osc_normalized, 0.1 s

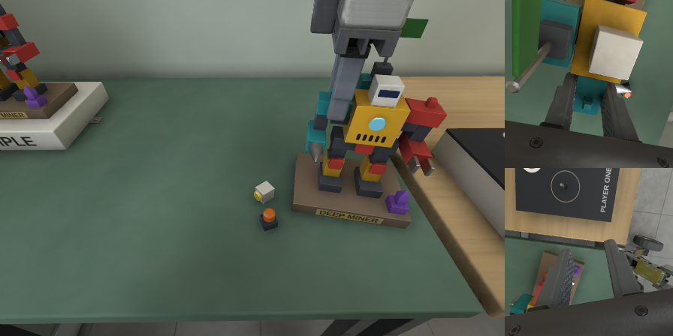R 332 -283 262, 10 -19 -98, -88 -48 0, 32. L 395 -53 150, 0 0 -100, -100 5 0, 25. Base. Head 8 45. Camera 121 11 298, 70 10 -70, 14 -99 0

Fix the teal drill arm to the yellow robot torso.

[0.000, 0.000, 0.000, 0.000, 0.000, 0.000, 0.41, 0.000, 0.000, 0.000, 0.000, 0.000, -0.007, 0.36, 0.000, 0.000, 0.000, 0.000, 0.000]
